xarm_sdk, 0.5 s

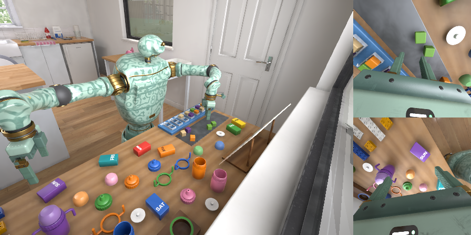R 417 -709 983, 1 0 -100, -87 49 0, 110. L 548 119 870, -1 0 -100, 65 -76 0, 40. Base. Camera 991 -730 1411, -54 66 -51, 76 65 4
right.set_servo_cartesian([416.5, -709.3, 982.9, -179.8, 0.4, -119.1])
right.set_gripper_position(850)
left.set_servo_cartesian([548.4, 119.3, 869.7, -179.9, 0.3, 40.8])
left.set_gripper_position(309)
base.move(0.0, 0.0, 0.0)

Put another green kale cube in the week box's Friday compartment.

left.set_servo_cartesian([590.2, 140.0, 854.1, -180.0, 0.1, 56.7])
base.move(-0.2, 0.0, 0.0)
